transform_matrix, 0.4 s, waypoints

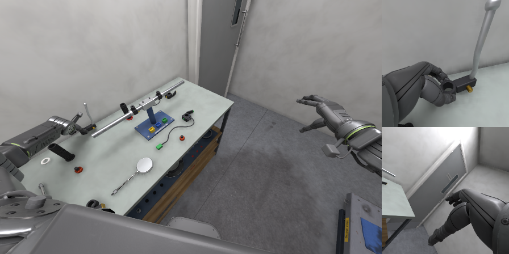R 491 -289 335, 62 16 -77, 74 20 64, 81, tips 13 -10 103, 18 89 104, 3 90 105, -11 90 102, -24 88 86. L 462 709 58, 34 -7 -94, -18 -98 1, 28, tips 14 -17 105, 19 -58 106, 6 -58 105, -9 -36 47, -18 -35 43. Base. Head 11 50. Camera 129 16 630, 63 12 -76, 19 -98 0
right matrix: -0.255 0.742 0.620 0.491 0.967 0.196 0.164 -0.289 0.000 0.642 -0.767 0.335; gripper: 0.081; thumb: 0.013 -0.010 0.103; index: 0.018 0.089 0.104; middle: 0.003 0.090 0.105; ring: -0.011 0.090 0.102; little: -0.024 0.088 0.086
left matrix: 0.924 -0.177 0.340 0.462 -0.164 -0.984 -0.067 0.709 0.346 0.006 -0.938 0.058; gripper: 0.028; thumb: 0.014 -0.017 0.105; index: 0.019 -0.058 0.106; middle: 0.006 -0.058 0.105; ring: -0.009 -0.036 0.047; little: -0.018 -0.035 0.043
base: 0.000 0.000 0.000
head: 0.186 0.868

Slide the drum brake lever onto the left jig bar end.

right matrix: -0.255 0.741 0.621 0.490 0.967 0.195 0.165 -0.289 0.001 0.642 -0.767 0.335
left matrix: 0.877 -0.107 0.468 0.489 0.120 -0.896 -0.428 0.579 0.465 0.432 -0.773 0.159; gripper: 0.013; thumb: 0.016 -0.053 0.090; index: 0.017 -0.039 0.099; middle: 0.005 -0.040 0.098; ring: -0.009 -0.035 0.047; little: -0.018 -0.035 0.042
